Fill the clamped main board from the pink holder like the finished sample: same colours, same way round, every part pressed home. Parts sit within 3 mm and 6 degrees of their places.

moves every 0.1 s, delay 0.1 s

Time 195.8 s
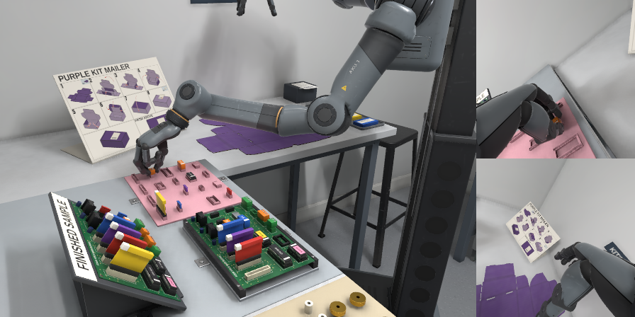C524 R512525615501600500404501528096t517487622i529606623m506607625r482607621e598511661 L437613492491600498586509550009t517465623i525440624m506439624r487460564e549572477

L510476490t501491497i500505499m500505498
L522475481r500500497e518506481
L535479470t500492497
L544486462t500491497m500506497r500500497
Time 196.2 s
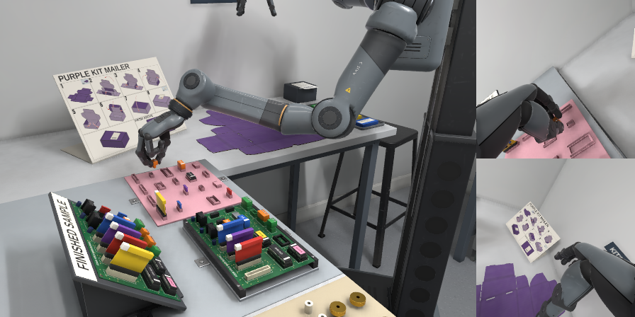C524 R511526615501600500404501528096t517487622i529606623m506607625r482607621e598511661 L442604488490600498586509550006t518463623i525442624m506439624r487460561e553574473

L547493459t500491497i500503499m500507497r500499497
L547495459501501499500
L548497459
L548499459i500502499r500499499e551498475
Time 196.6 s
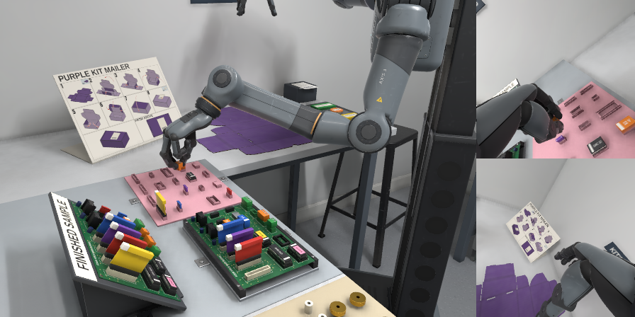C524 R512525615501600500404501528096t517487622i529606623m506607625r482607621e598511661 L461599472490599498587509549004t518462622i524443624m506439624r487459557e572578462

L548501459e552494477
L548501459e553491482
L548503459e555487486
L547505461
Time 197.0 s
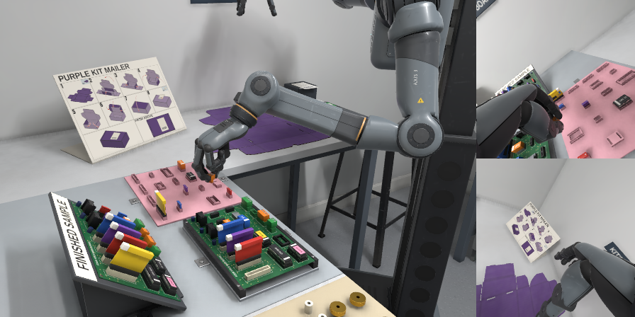C524 R512525615501600500404501528096t517487622i529606623m506607625r482607621e598511661 L482599455490600498587509548004t518462622i524444623m506439624r487458557e595576453

L543508465
L536509469
L524510479500501499500t499491498i500501500m500508497r500499500
L512510490
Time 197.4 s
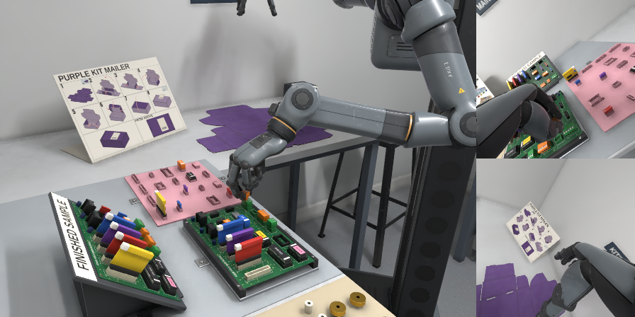C524 R512525615501600500404501528096t517487622i529606623m506607625r482607621e598511661 L500602440490600498587509548004t518462622i524444623m506439624r487458556e616569450

L504509497
L500506500
L500504501
L500502500
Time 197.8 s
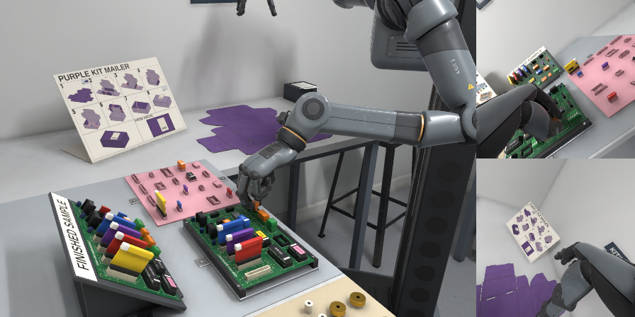C524 R512525615501600500404501528096t517487622i529606623m506607625r482607621e598511661 L503605437491600499588508547005t517462623i524443624m506439624r486457556e619567451

hold
hold
hold
L500500500500504500500
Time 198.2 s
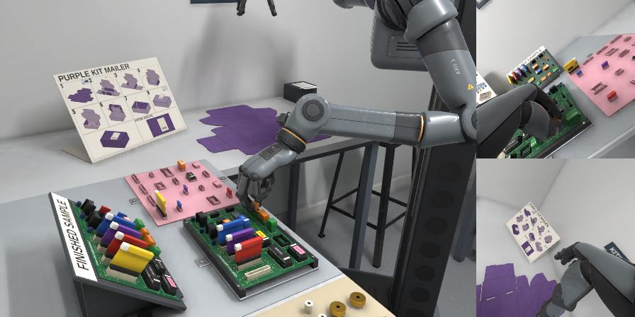C524 R512525615501600500404501528096t517487622i529606623m506607625r482607621e598511661 L503606437491600499588508547005t517462623i524443624m506439624r486457556e619567451

L501500501499509500500
L502500500499514500500t498491496m500509496
L502500500499516500500
L502500500499514500500
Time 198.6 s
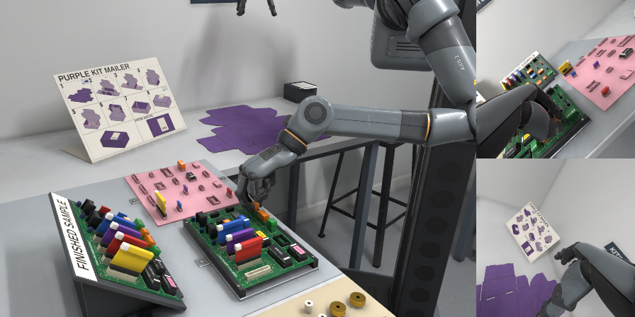C524 R512525615501600500404501528096t517487622i529606623m506607625r482607621e598511661 L504606438491600498594509533005t517462623i524443624m506439624r486457556e621564447

L501500500500510500500
L501500500500505500500
L500501500500502501500
hold
